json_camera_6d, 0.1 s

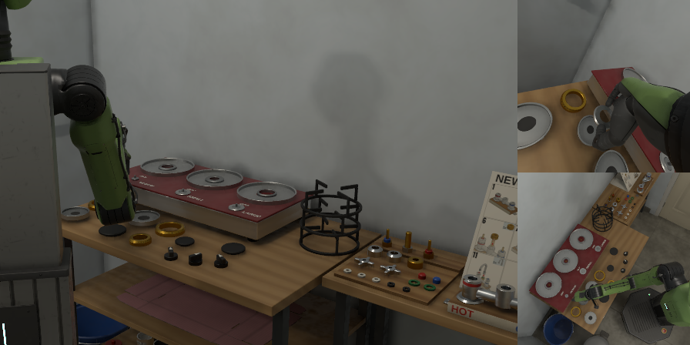R -433 36 2065, -2 95 30, 6 -30 95, 26, tips 16 19 107, 17 75 108, 6 44 65, -10 42 57. Base. Camera 1559, 2 -95 -30
{"arm": {"position": [-0.433, 0.036, 2.065], "rotation": [-0.998, -0.034, 0.047, 0.055, -0.299, 0.953], "gripper": 0.026, "thumb": [0.016, 0.019, 0.107], "index": [0.017, 0.075, 0.108], "middle": [0.006, 0.044, 0.065], "ring": [-0.010, 0.042, 0.057]}, "base": [0.000, 0.000, 0.000]}

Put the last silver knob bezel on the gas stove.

{"arm": {"position": [-0.413, 0.012, 2.112], "rotation": [-0.991, -0.057, 0.122, 0.133, -0.295, 0.946], "gripper": 0.011, "thumb": [0.017, 0.022, 0.106], "index": [0.017, 0.070, 0.106], "middle": [0.006, 0.045, 0.065], "ring": [-0.010, 0.041, 0.058]}, "base": [0.000, 0.000, 0.000]}
